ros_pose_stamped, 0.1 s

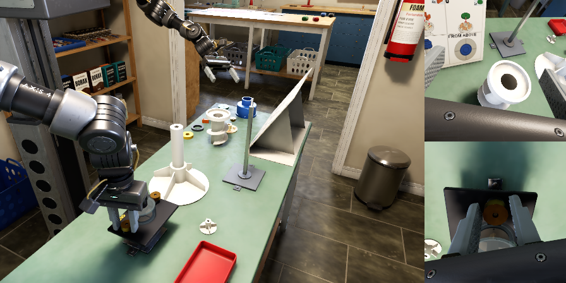R 393 -444 844, 0 0 -100, -100 1 0, 33. L 549 246 985, 53 -74 -41, -76 -63 17, 110. Base. Camera 649 -891 1356, -11 86 -51, 99 14 2
right_pose: {position: {x: 0.3929, y: -0.4439, z: 0.8437}, orientation: {x: -0.705, y: 0.709, z: 0.000, w: 0.000}}
right_gripper: {position: 0.0327}
left_pose: {position: {x: 0.5495, y: 0.2463, z: 0.9848}, orientation: {x: 0.779, y: -0.315, z: 0.456, w: 0.292}}
left_gripper: {position: 0.1100}
base: {forward: 0.0000, left: 0.0000, turn_left: 0.000}

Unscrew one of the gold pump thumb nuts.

right_pose: {position: {x: 0.3912, y: -0.4431, z: 0.8436}, orientation: {x: -0.553, y: 0.833, z: 0.000, w: 0.000}}
base: {forward: 0.0001, left: 0.0000, turn_left: 0.000}
